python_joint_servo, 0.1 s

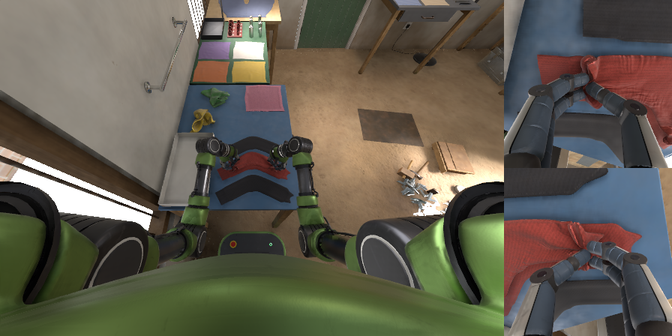R joints -4 2 104 35 -86 122, 502 -125 797, 0 0 -100, -40 -92 0, 0, tips 0 -5 143, 12 7 145, -12 8 145. L joints -7 3 104 32 -82 128, 506 110 797, 0 0 -100, 47 -88 0, 0, tips 0 6 143, 12 -7 145, -12 -8 145. Torso joints 589. Base. Head 0 63. Camera 96 0 1575, 45 0 -89, 0 -100 0
right.servo_j([-0.078, 0.042, 1.822, 0.604, -1.497, 2.129])
right.gripper.move(0.000)
right.move_thumb(0.000, -0.005, 0.143)
right.move_index(0.012, 0.007, 0.145)
right.move_middle(-0.012, 0.008, 0.145)
left.servo_j([-0.122, 0.044, 1.819, 0.562, -1.433, 2.225])
left.gripper.move(0.000)
left.move_thumb(0.000, 0.006, 0.143)
left.move_index(0.012, -0.007, 0.145)
left.move_middle(-0.012, -0.008, 0.145)
torso.move(0.589)
base.move(0.000, 0.000, 0.000)
head.move(0.001, 1.101)

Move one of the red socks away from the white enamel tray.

right.servo_j([-0.079, 0.014, 1.832, 0.605, -1.482, 2.120])
right.move_thumb(0.000, 0.001, 0.140)
right.move_index(0.012, 0.002, 0.143)
right.move_middle(-0.012, 0.001, 0.143)
left.servo_j([-0.122, 0.016, 1.828, 0.564, -1.417, 2.216])
left.move_thumb(0.000, 0.000, 0.140)
left.move_index(0.012, -0.002, 0.142)
left.move_middle(-0.012, -0.002, 0.142)
head.move(0.003, 1.100)
